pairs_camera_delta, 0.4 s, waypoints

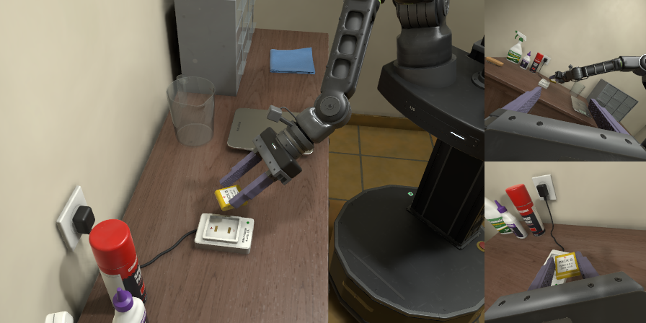R -22 62 931, -76 62 20, -35 -64 68, 49. L 481 1 821, -98 -9 19, 17 -86 48, 110. Camera 770, 0 -73 -68

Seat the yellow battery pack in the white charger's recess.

R: position x=-13 y=+29 z=-19 rotation rx=-0.1 ry=+12.3 rz=+11.6 grip=-8 | L: position x=+0 y=+0 z=+0 rotation rx=-0.1 ry=+0.0 rz=+0.1
